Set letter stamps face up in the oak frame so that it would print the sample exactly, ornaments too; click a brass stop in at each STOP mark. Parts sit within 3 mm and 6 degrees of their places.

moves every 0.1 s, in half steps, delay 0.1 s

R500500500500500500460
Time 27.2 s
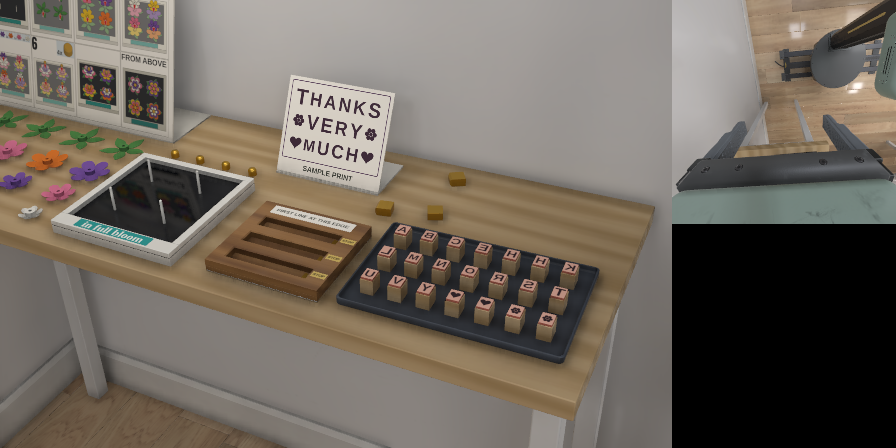C533 R631622434500600500454500411110e593534358

R493502503500500500460
R481506507501500502460
R463514516502500506464
R441520525503500507500
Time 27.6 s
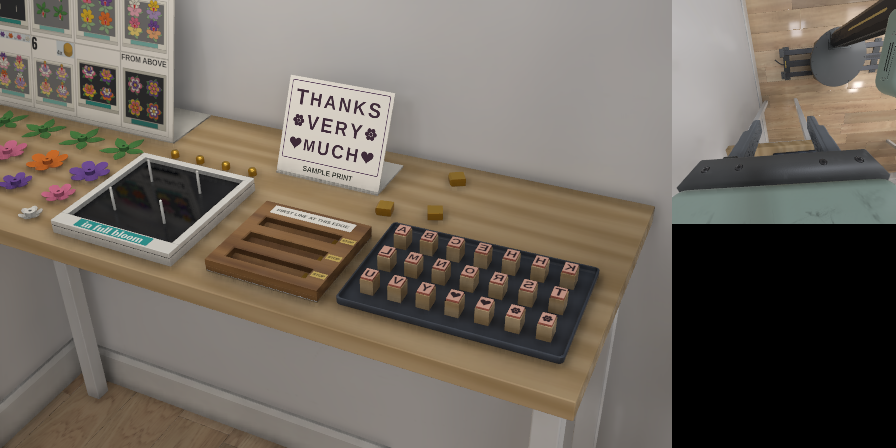C533 R628623436499600501454500411049e593534358

R423526534505498509500
R412530538507498512500
R408532540507500512500
R406532541507500512500
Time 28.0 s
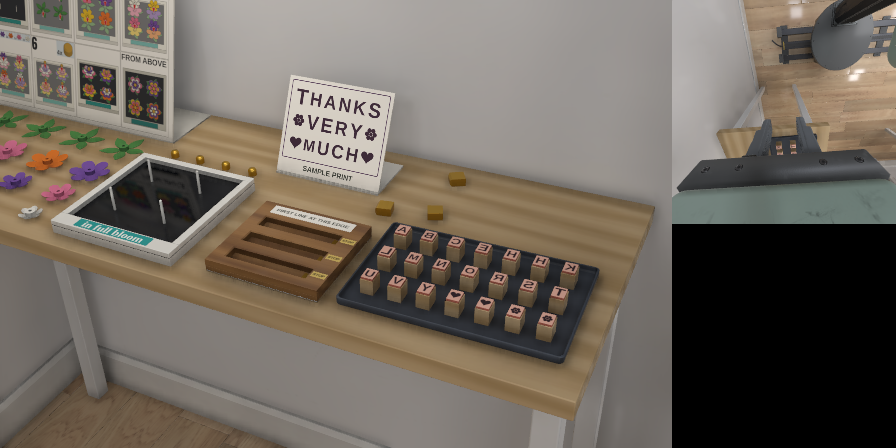C533 R610630443491600504455500411035e591535361

R404530541507498512500
R406532541507500512500
R406532541507500512500
R406530541507498512500
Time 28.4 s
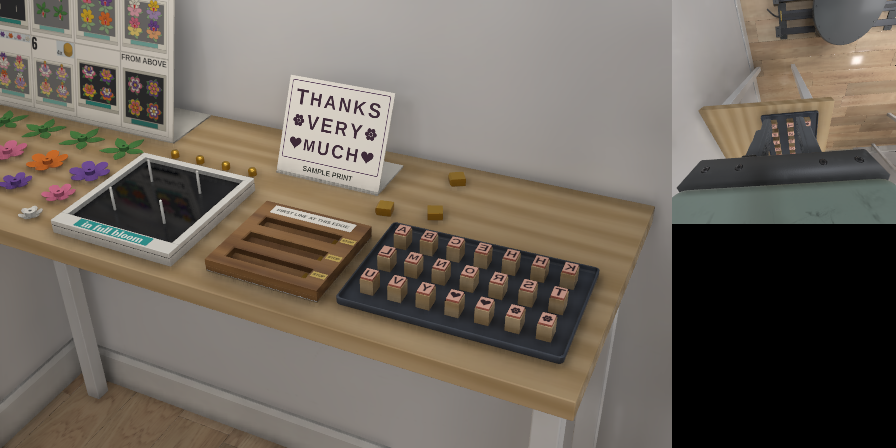C533 R589637452482598509455500411035e586537367

R409532542505498513500
R411534541504500511500
R415538540506500510500
R419544536505500509500
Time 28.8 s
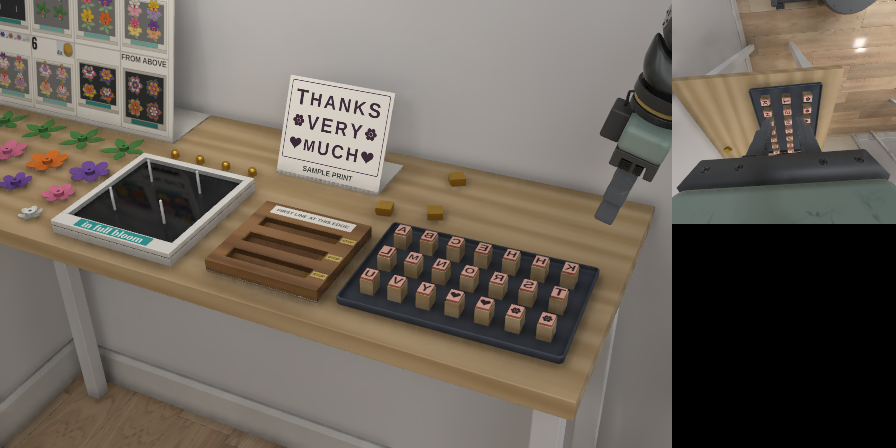C533 R568644461474596512456499410035e581541376

R433548532505500507500
R446550525
R463540516
R480526510501500502500
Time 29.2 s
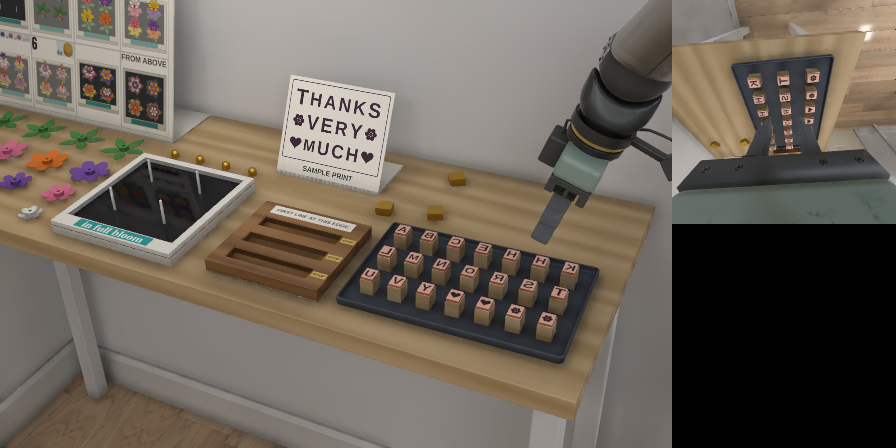C533 R556654467470594514456500410035e576546385

R491514505
R497506503
hold
hold
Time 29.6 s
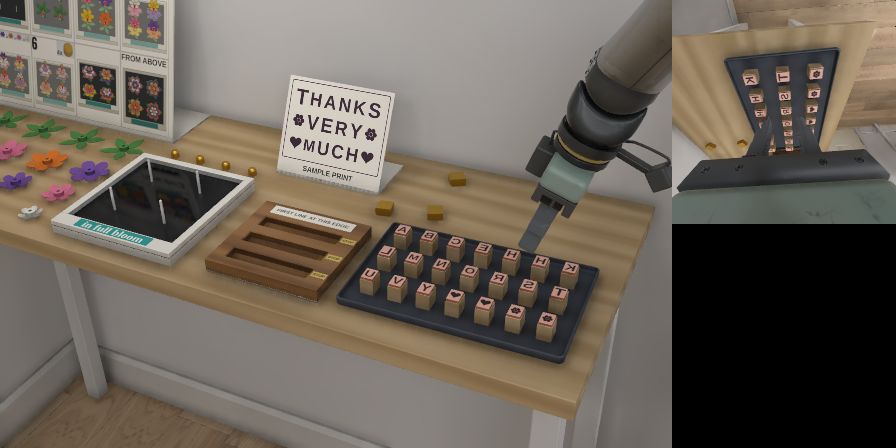C533 R552658469469594515456500410035e575548388

hold
R499500498
R499500496 B500498500
R498500494 B500497500
R498500494 B500496500
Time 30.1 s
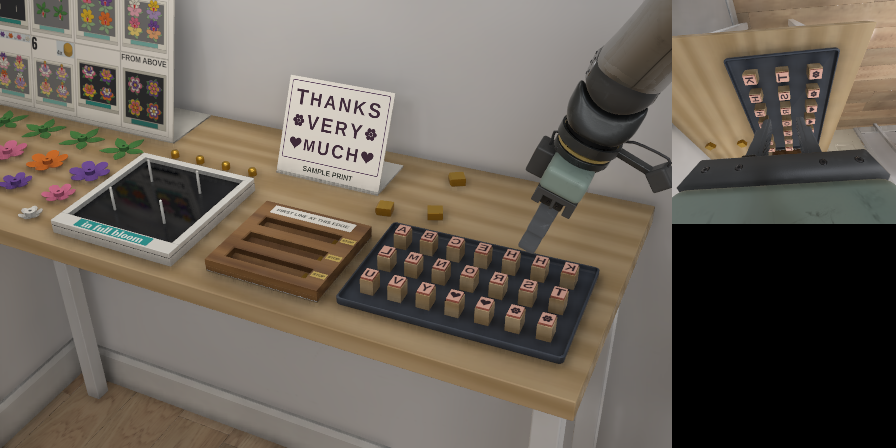C533 R552658469469594515456500410035e575548388

R495500491 B500495500
R494500490 B500494500
R494500490 B500493500
R493500488 B500493500
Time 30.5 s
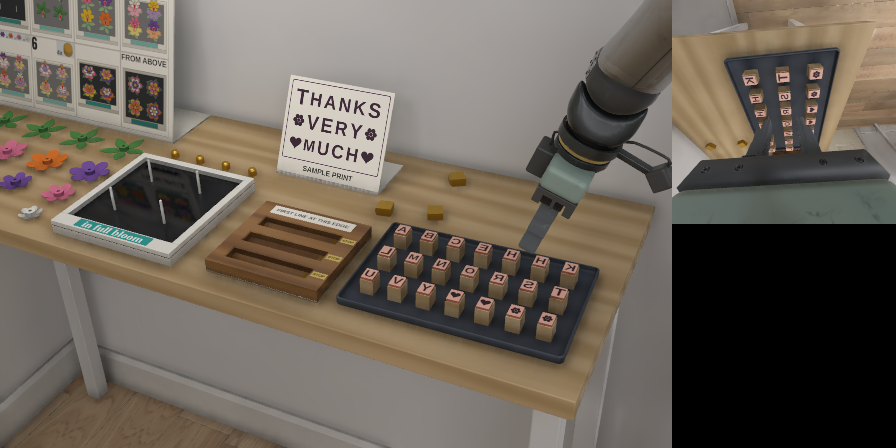C533 R552658469469594515456500410035e576547388

R492500484 B500492500
R491500482 B500491500
R491500482 B500489500
R490500480 B500488500
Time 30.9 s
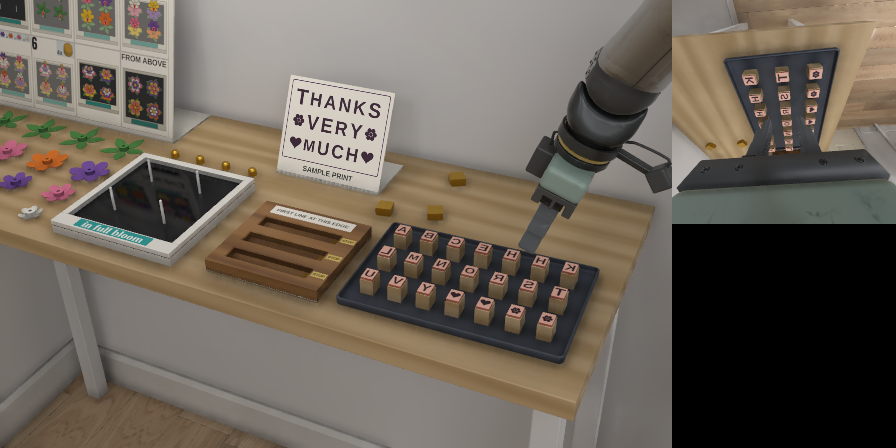C533 R552658468469594515456500410035e577546389

R490500480 B500488500
R489500478 B500488500
R487500477 B500487500
R486500475 B500486500
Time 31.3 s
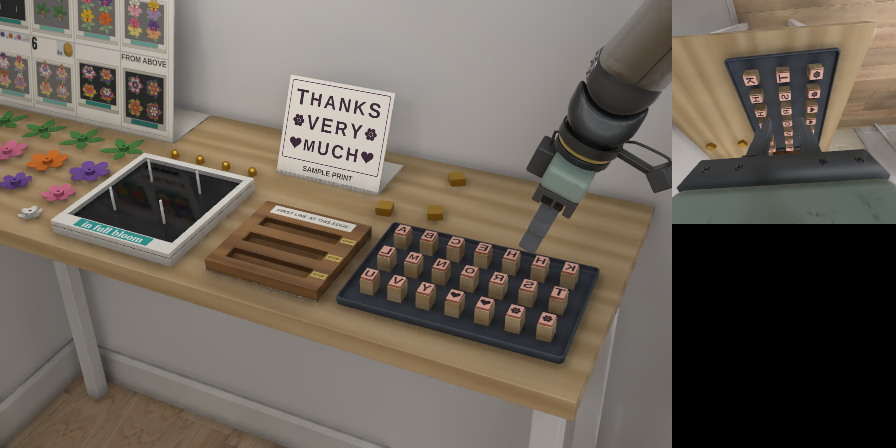C533 R553658469469594515456500410035e580544391

R485500473 B500485500
R485500473 B500485501
R485500473 B500485501
R485500472 B500484500
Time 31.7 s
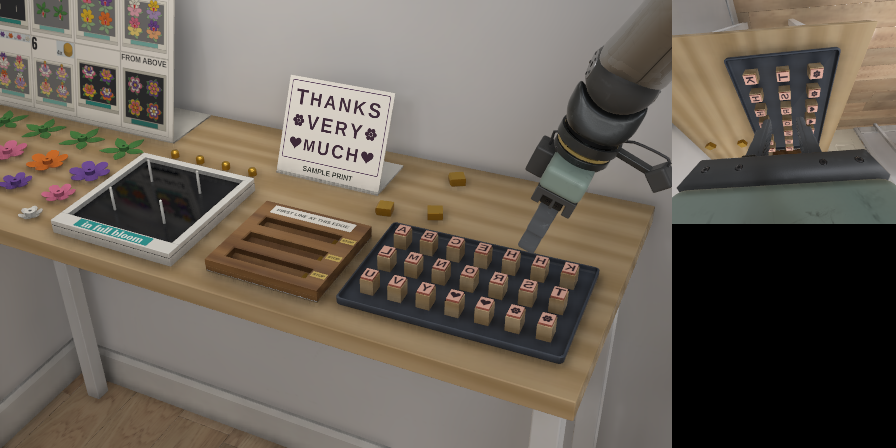C533 R552658469469594515456500410035e582542393

R487500473 B500484500
R487500473 B500484500
R484500470 B500484500
R484500470 B500483500
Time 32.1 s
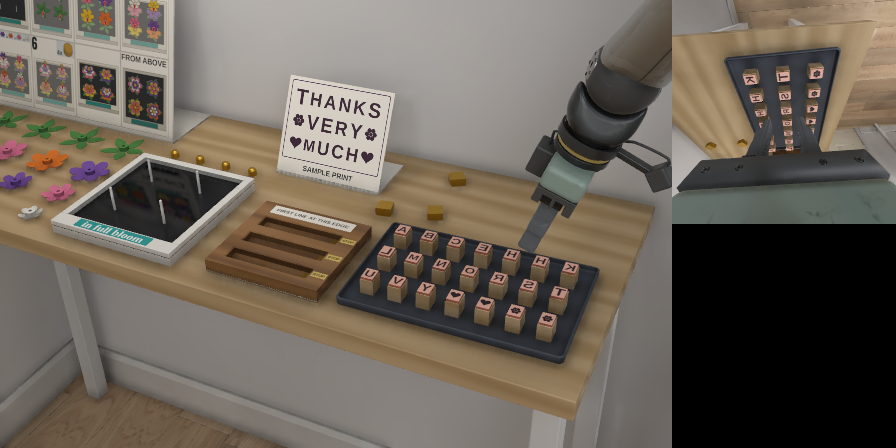C533 R552658469469594515456500410035e585541396

R485500472 B500483500
R485500472 B500483500
R485500472 B500484500
R487500471 B500484500
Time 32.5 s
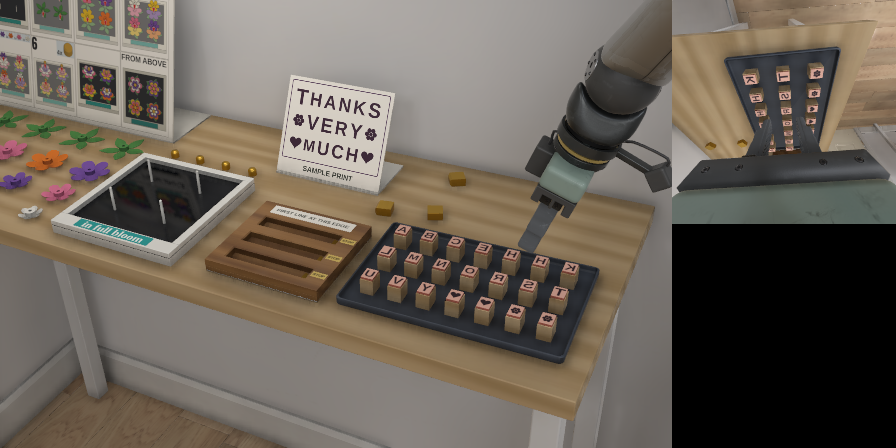C533 R552658469469594515456500410035e589539398

R485500472 B500484500
R485500472 B500484500
R485500473 B499484500
R487500473 B499484500
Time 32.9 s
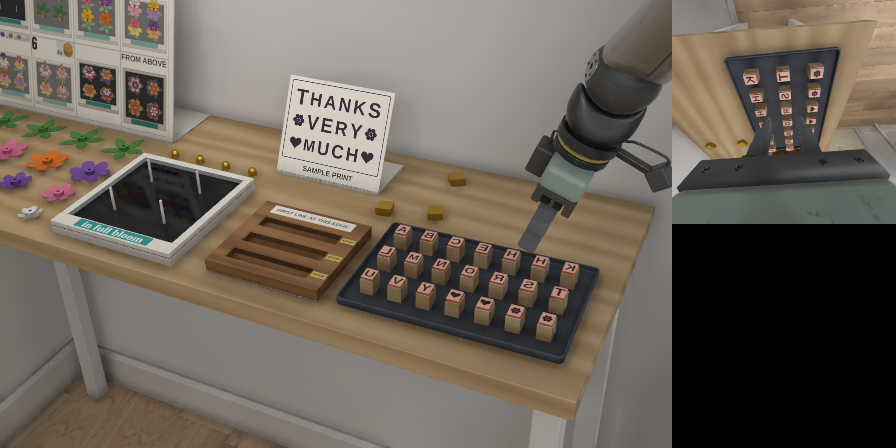C533 R552658469469594515456500410035e592538401

R488500475 B501485500
R486500475 B501486500
R487500477 B499487500
R489500478 B499487501
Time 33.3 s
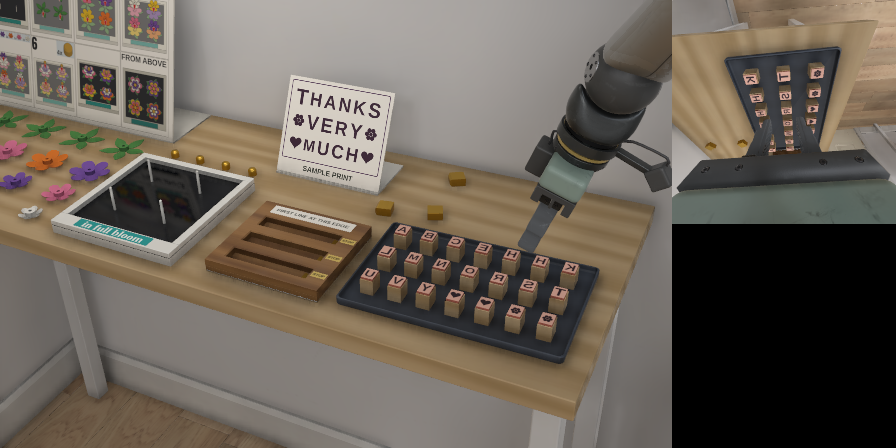C533 R552658469469594515456500410035e596537404

R489502476 B500487501
R489500478 B500488500
R491498482 B500490500
R489500483 B500491500
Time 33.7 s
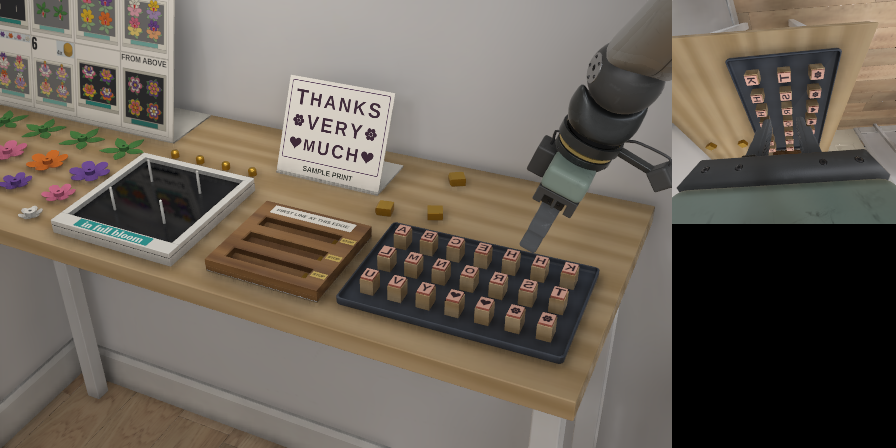C533 R553658469469594515456500410035e599536406

R492500484 B500491500
R492500486 B500491500
R493500488 B500492500
R494500490 B500494500
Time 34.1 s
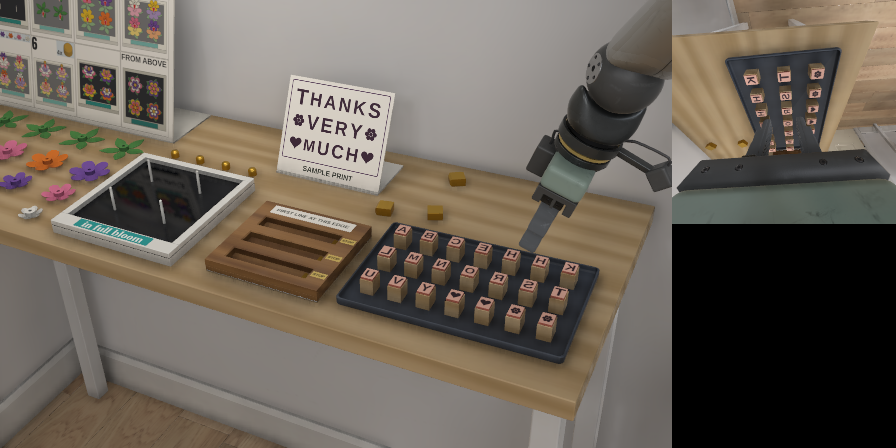C533 R553658469469594515456500410035e601535408

R496500491 B500495500
R497500493 B500496500
R498500494 B500497500
B500498500
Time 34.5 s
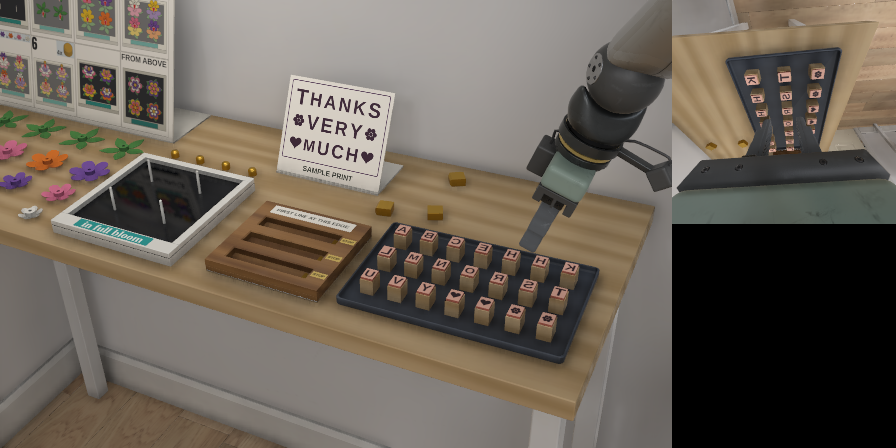C533 R553658469469594515456500410035e602535409

R497500499
hold
hold
hold
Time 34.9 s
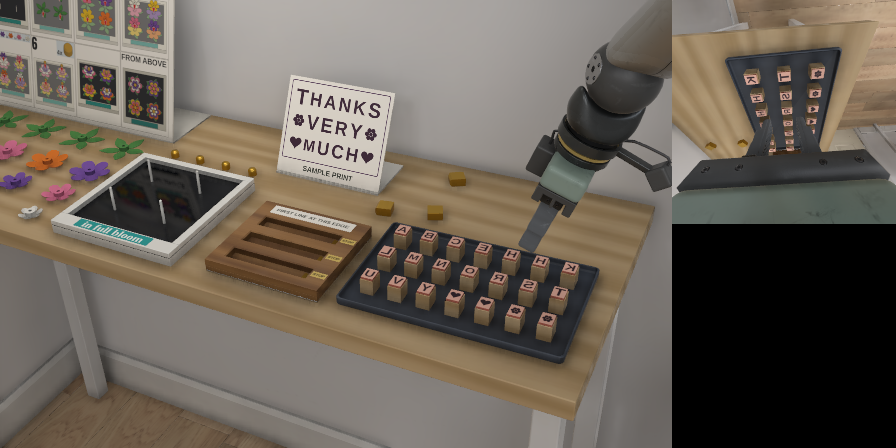C533 R552658469469594515456500410035e602535409

R501512497499500498500
R500528496
R502546493499500496500
R503558492498502494500
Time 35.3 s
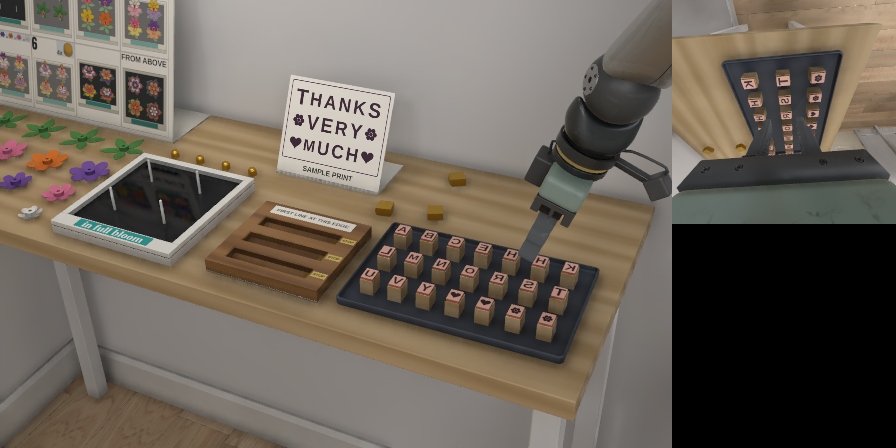C533 R553662468470594514456500410035e600536411

R502560493498500494500
R502554495499500496500
R501540497
R502524499
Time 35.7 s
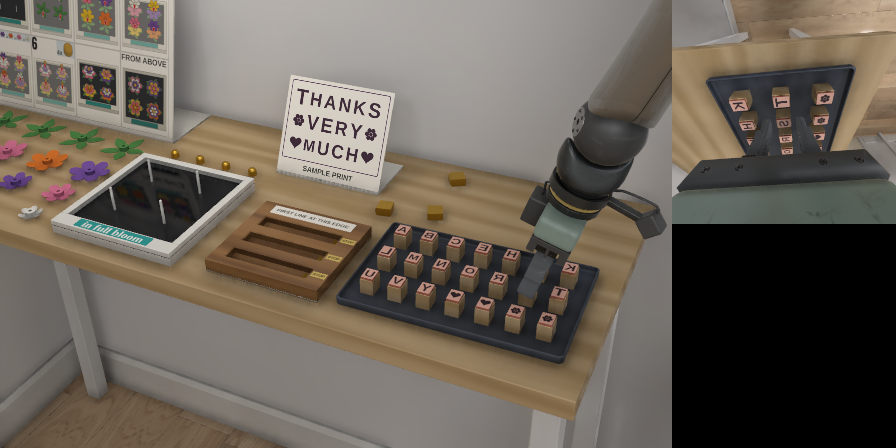C533 R553675467474596513456500410035e595540421

R500510500
hold
hold
R500500500500500500465
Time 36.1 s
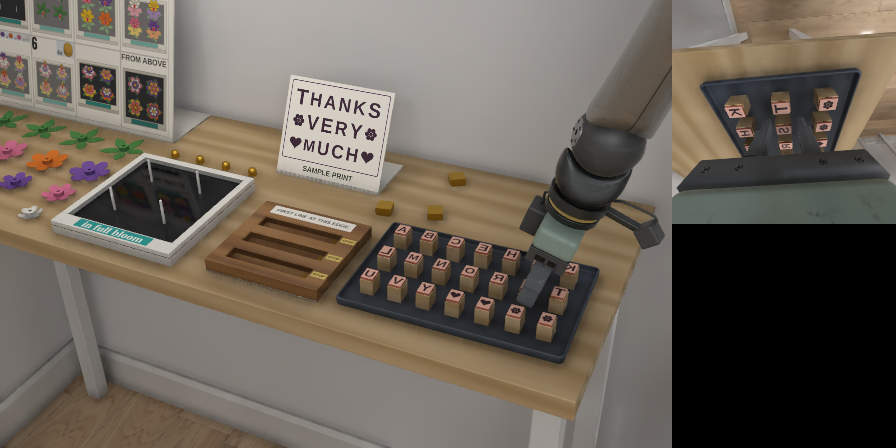C533 R553677467474596513456500410035e594541424

hold
hold
hold
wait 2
R500486500
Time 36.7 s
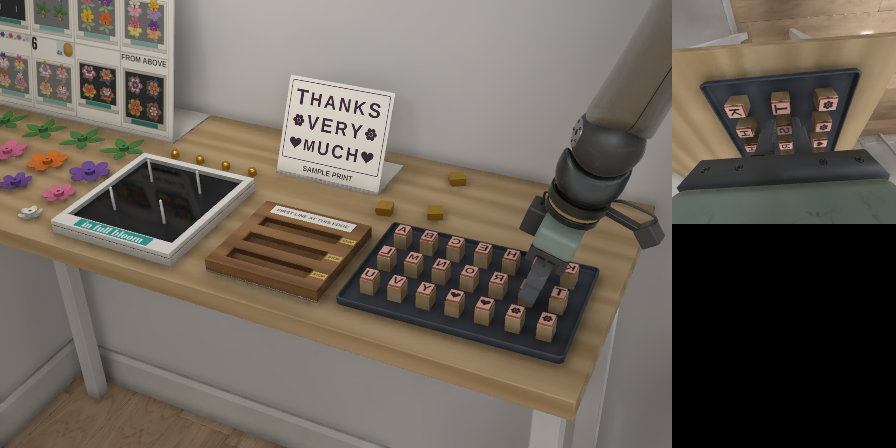C533 R553677467474596513456500410021e594542424

R498472501
R490452506
R473440515
R445458530
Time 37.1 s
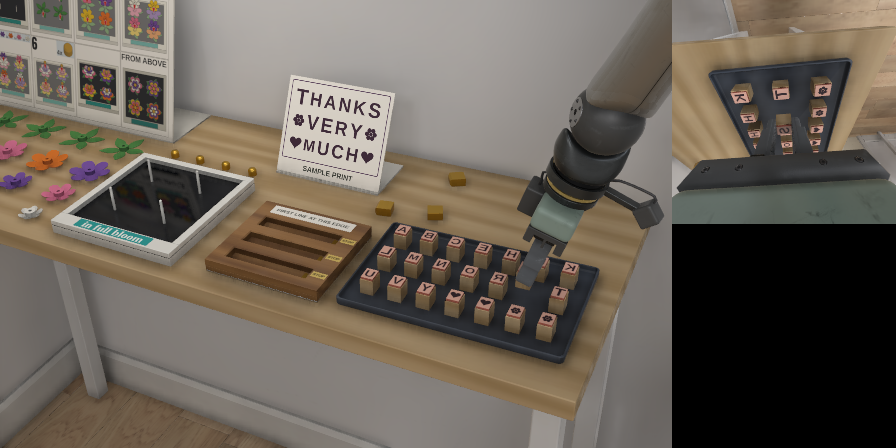C533 R551669468474596513456500410021e595539418

R419484544
R406500551
R406500551
R406500551501502502500
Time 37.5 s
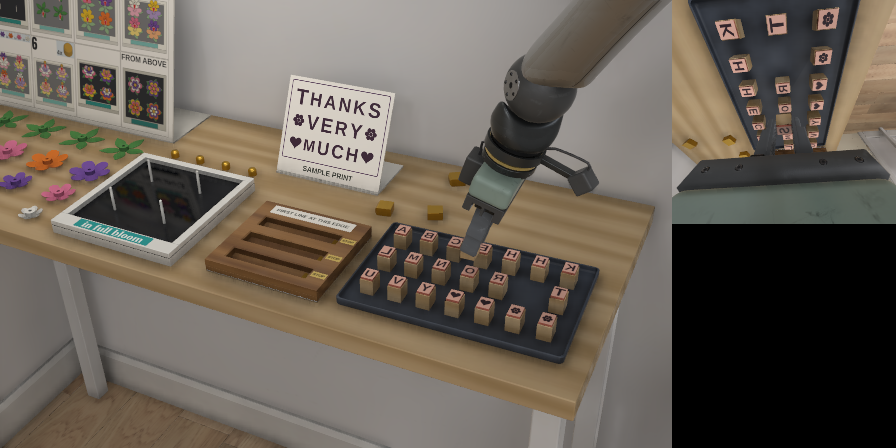C533 R536665476474596513456500410021e586542418

R406500551
R408500551
R407500549e437550520
R407500549
